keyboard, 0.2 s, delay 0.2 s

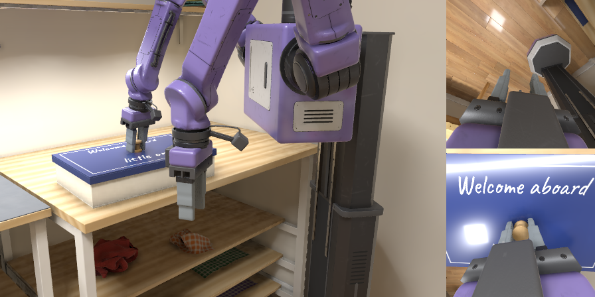R -260 350 1259, -15 98 12, 60 0 80, 31. L -53 324 745, 0 100 0, 30 0 95, 45. Base. Camera 455, 0 27 96, 100 -1 0

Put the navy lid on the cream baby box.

R> f1 x10
